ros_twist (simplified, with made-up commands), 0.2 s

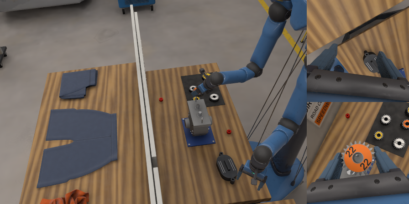R 520 -133 285, 32 -49 -81, -83 -56 1, 75. L 400 489 247, 12 2 -99, 79 -61 8, 94. Base. Camera 832 1177 1582, -2 -70 -72, -99 10 -7

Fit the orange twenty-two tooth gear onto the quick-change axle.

right_twist: {linear: {x: 0.033, y: 0.223, z: -0.018}, angular: {x: 0.00, y: 0.00, z: 0.00}}
right_gripper: {position: 0.065}
left_twist: {linear: {x: 0.000, y: 0.000, z: 0.000}, angular: {x: 0.00, y: 0.00, z: 0.00}}
left_gripper: {position: 0.094}
cmd_vel: {linear: {x: 0.000, y: 0.000}, angular: {z: 0.00}}
